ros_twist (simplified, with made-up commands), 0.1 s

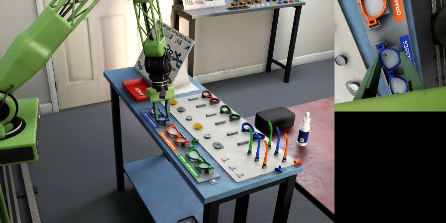R 683 90 878, 3 -18 -98, -99 -16 0, 41. Base. Camera 342 -1297 1705, 22 85 -49, 97 -25 1

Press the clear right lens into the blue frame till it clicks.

twist: {linear: {x: 0.000, y: 0.000, z: 0.000}, angular: {x: 0.00, y: 0.00, z: 0.00}}
gripper: {position: 0.001}
cmd_vel: {linear: {x: 0.000, y: 0.000}, angular: {z: 0.00}}
